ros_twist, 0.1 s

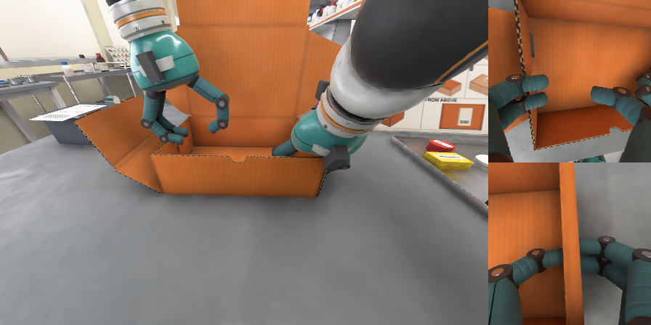R 451 -112 10, 55 -2 -83, -4 -100 -1, 9, tips 0 -12 128, 12 14 130, -12 15 130. L 462 80 66, 8 -25 -97, -5 -97 24, 45, tips 0 31 129, 12 -30 130, -12 -32 131. Base. Head 0 34. Camera 194 0 192, 83 0 -56, 0 -100 0

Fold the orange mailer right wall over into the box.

right_twist: {linear: {x: 0.000, y: 0.001, z: 0.070}, angular: {x: 0.00, y: 0.00, z: 0.00}}
right_gripper: {position: 0.000}
right_thumb: {thumb_x: 0.000, thumb_y: 0.056, thumb_z: -0.021}
right_index: {index_x: 0.000, index_y: -0.047, index_z: -0.022}
right_middle: {middle_x: 0.000, middle_y: -0.057, middle_z: -0.026}
left_twist: {linear: {x: 0.000, y: 0.000, z: 0.000}, angular: {x: 0.00, y: 0.00, z: 0.00}}
left_gripper: {position: 0.050}
left_thumb: {thumb_x: 0.000, thumb_y: 0.000, thumb_z: 0.000}
left_index: {index_x: 0.000, index_y: 0.000, index_z: 0.000}
left_middle: {middle_x: 0.000, middle_y: 0.000, middle_z: 0.000}
cmd_vel: {linear: {x: 0.000, y: 0.000}, angular: {z: 0.00}}
head: {pan: 0.00, tilt: 0.00}
